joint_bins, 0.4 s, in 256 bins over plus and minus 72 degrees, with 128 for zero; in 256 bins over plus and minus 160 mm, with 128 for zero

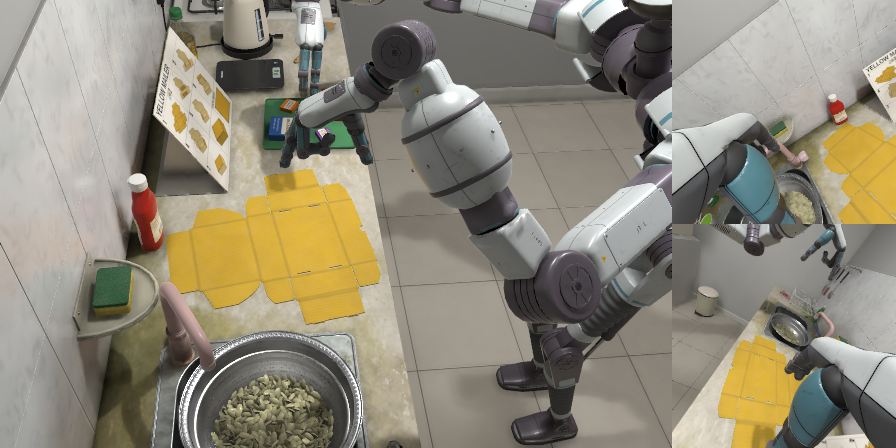R joints 97 49 -60 80 110 -85 -50, 764 -267 1209, 1 4 -100, 16 99 5, 119, tips 21 -14 152, 30 130 154, 6 130 155. L joints 98 40 -41 96 56 -106 36, 772 248 1369, 0 0 -100, -100 0 0, 85, tips 22 14 152, 22 -129 153, 9 -54 93. Torso joints 515. Base. Camera 842 1146 2112, -7 -70 -71, -100 9 1

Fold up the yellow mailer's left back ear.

133 124 122 125 129 126 126 255 128 128 128 128 128 128 128 128 128 128 128 128 128 128 128 128 183 128 128 128 128 128 128 128 128 128 128 128 128 128
